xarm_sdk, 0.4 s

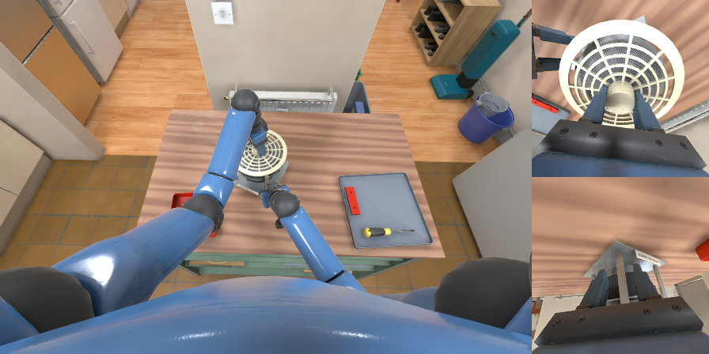R 487 -21 70, 60 19 -78, -31 95 0, 45. L 606 17 180, 7 -12 -99, 86 51 0, 46. Base. Head -1 61. Camera 96 -2 873, 49 -1 -87, -2 -100 0
right.set_servo_cartesian([486.9, -20.6, 70.2, 179.9, 38.8, -162.2])
right.set_gripper_position(409)
left.set_servo_cartesian([605.8, 17.2, 179.9, -179.8, 8.0, 120.5])
left.set_gripper_position(414)
base.move(0.0, 0.0, 0.0)
head.move(-1.1, 60.8)

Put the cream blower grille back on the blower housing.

right.set_servo_cartesian([506.2, -15.0, 46.0, 179.7, 39.0, -162.5])
left.set_servo_cartesian([605.7, 17.4, 157.0, -180.1, 8.2, 120.5])
left.set_gripper_position(324)
base.move(0.1, -0.1, 0.0)
